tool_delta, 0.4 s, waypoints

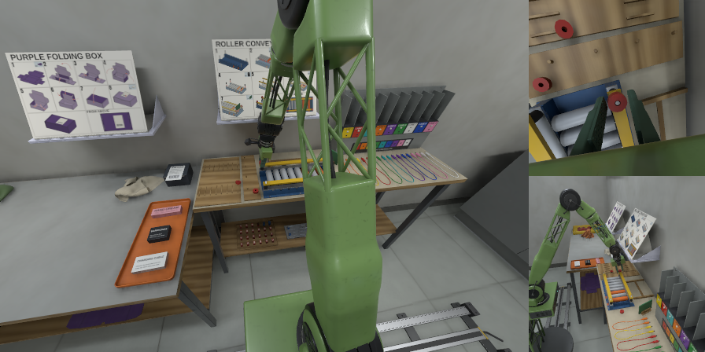R -14 550 717, -14 97 18, -15 -20 97, 34. Base. Camera 627, 0 66 75, 100 0 0

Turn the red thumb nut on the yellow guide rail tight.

R500500499499500425500 B500500500
